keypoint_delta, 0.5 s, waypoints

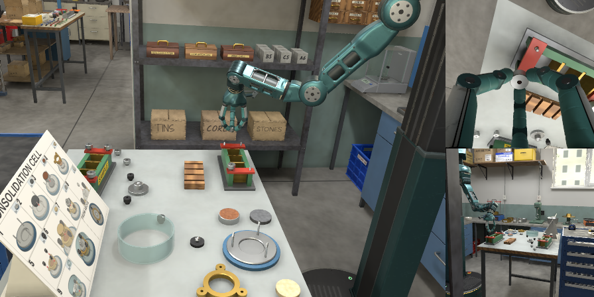R 75 555 1402, 0 100 0, 1 0 -100, 21, tips 0 -19 152, 16 9 152, -16 9 152. Base. Camera 1538, 3 42 91, 100 -7 0

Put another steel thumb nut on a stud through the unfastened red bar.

R477526481497500483502500513t500510496i489492494m512492493 B500500500
